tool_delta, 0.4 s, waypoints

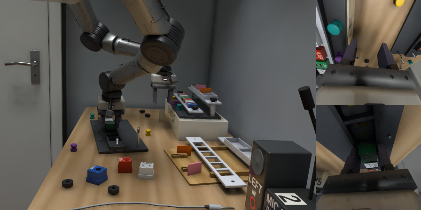R -164 318 1104, -7 97 24, -96 0 -28, 42. L 31 237 1206, 0 100 0, -98 0 -17, 49. Camera 362, 1 21 98, 100 -6 0

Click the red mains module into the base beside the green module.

R494500476500500500500 L501500500500500499500
